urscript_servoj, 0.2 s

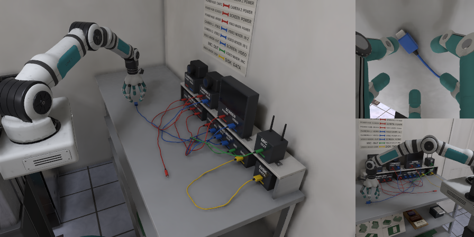R joints -51 68 54 0 57 151, 505 555 65, 0 1 -100, -17 -98 -1, 72, tips 0 -44 147, 42 -14 147, 26 36 147, -26 36 147, -42 -14 147. Torso joints 790. Base. Camera 207 -767 755, 33 78 -53, 92 -39 0
servoj([-0.8908, 1.1887, 0.9478, 0.0077, 0.9896, 2.6312])
rq_move(139)
set_thumb([0.000, -0.044, 0.147])
set_index([0.042, -0.014, 0.147])
set_middle([0.026, 0.036, 0.147])
set_ring([-0.026, 0.036, 0.147])
set_little([-0.042, -0.014, 0.147])
set_torso([0.790])
set_base([0.000, 0.000, 0.0000])

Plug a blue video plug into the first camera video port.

servoj([-0.8911, 1.1965, 0.9409, 0.0066, 0.9895, 2.6292])
set_middle([0.026, 0.035, 0.147])
set_base([0.000, 0.000, -0.0002])
